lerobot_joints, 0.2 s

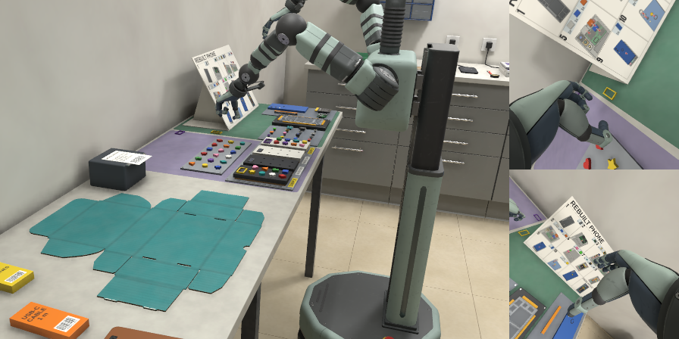R joints 161 44 53 97 75 -22 -42, 487 -282 329, 0 0 -100, 100 0 0, 81, tips 13 -10 103, 18 89 104, 3 90 105, -11 90 102. L joints 124 2 42 88 32 -1 -17, 587 4 64, -1 -1 -100, -96 29 1, 30, tips 13 -10 91, 13 -69 92, 5 -36 62, -9 -34 55. Torso joints 687. Base. Camera 23 1685 557, 24 -90 -36, -96 -27 4
{"right_j1.pos": 161.0, "right_j2.pos": 43.9, "right_j3.pos": 52.7, "right_j4.pos": 96.8, "right_j5.pos": 75.0, "right_j6.pos": -22.1, "right_j7.pos": -42.1, "right_grip.pos": 100, "right_thumb_x.pos": 12.5, "right_thumb_y.pos": -10.3, "right_thumb_z.pos": 103.3, "right_index_x.pos": 17.8, "right_index_y.pos": 89.0, "right_index_z.pos": 104.3, "right_middle_x.pos": 3.3, "right_middle_y.pos": 89.6, "right_middle_z.pos": 105.3, "right_ring_x.pos": -10.6, "right_ring_y.pos": 89.9, "right_ring_z.pos": 102.2, "left_j1.pos": 124.1, "left_j2.pos": 2.4, "left_j3.pos": 42.1, "left_j4.pos": 88.0, "left_j5.pos": 31.5, "left_j6.pos": -0.7, "left_j7.pos": -17.1, "left_grip.pos": 37, "left_thumb_x.pos": 13.2, "left_thumb_y.pos": -10.0, "left_thumb_z.pos": 91.1, "left_index_x.pos": 13.0, "left_index_y.pos": -69.2, "left_index_z.pos": 91.7, "left_middle_x.pos": 4.8, "left_middle_y.pos": -36.4, "left_middle_z.pos": 62.1, "left_ring_x.pos": -8.6, "left_ring_y.pos": -33.9, "left_ring_z.pos": 55.2, "t1.pos": 687.3, "forward.pos": 0.0, "left.pos": 0.0, "turn_left.pos": 0.0}

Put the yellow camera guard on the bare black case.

{"right_j1.pos": 161.0, "right_j2.pos": 43.9, "right_j3.pos": 52.7, "right_j4.pos": 96.8, "right_j5.pos": 75.0, "right_j6.pos": -22.2, "right_j7.pos": -42.1, "right_grip.pos": 100, "right_thumb_x.pos": 12.5, "right_thumb_y.pos": -10.3, "right_thumb_z.pos": 103.3, "right_index_x.pos": 17.8, "right_index_y.pos": 89.0, "right_index_z.pos": 104.3, "right_middle_x.pos": 3.3, "right_middle_y.pos": 89.6, "right_middle_z.pos": 105.3, "right_ring_x.pos": -10.6, "right_ring_y.pos": 89.9, "right_ring_z.pos": 102.2, "left_j1.pos": 120.3, "left_j2.pos": -4.9, "left_j3.pos": 42.4, "left_j4.pos": 75.9, "left_j5.pos": 37.4, "left_j6.pos": -4.7, "left_j7.pos": -10.8, "left_grip.pos": 38, "left_thumb_x.pos": 13.2, "left_thumb_y.pos": -9.8, "left_thumb_z.pos": 91.1, "left_index_x.pos": 13.0, "left_index_y.pos": -69.3, "left_index_z.pos": 91.7, "left_middle_x.pos": 4.8, "left_middle_y.pos": -37.1, "left_middle_z.pos": 62.1, "left_ring_x.pos": -8.6, "left_ring_y.pos": -33.2, "left_ring_z.pos": 55.3, "t1.pos": 687.3, "forward.pos": 0.0, "left.pos": 0.1, "turn_left.pos": 0.0}
